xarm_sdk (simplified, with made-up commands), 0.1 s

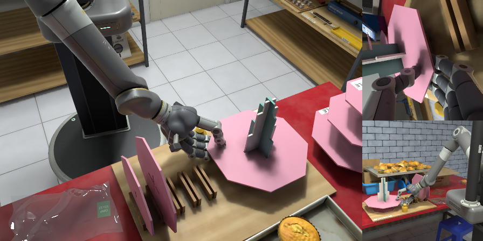R 580 331 76, 26 75 -61, -20 -58 -79, 4, tips 0 -15 176, 30 13 179, 0 12 180, -30 13 179. Camera 1103 87 789, -65 18 -74, 26 97 0
arm.set_servo_cartesian([580.5, 331.1, 76.0, -127.6, 0.0, -19.1])
arm.set_gripper_position(24)
arm.move_thumb(0.0, -15.4, 175.7)
arm.move_index(30.3, 12.6, 179.1)
arm.move_middle(0.0, 12.1, 179.8)
arm.move_ring(-30.3, 12.7, 179.1)

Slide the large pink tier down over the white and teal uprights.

arm.set_servo_cartesian([580.5, 331.6, 75.3, -128.1, 0.0, -19.1])
arm.set_gripper_position(51)
arm.move_thumb(0.0, -18.4, 175.8)
arm.move_index(30.3, 15.6, 179.1)
arm.move_middle(0.0, 15.1, 179.8)
arm.move_ring(-30.3, 16.7, 179.0)
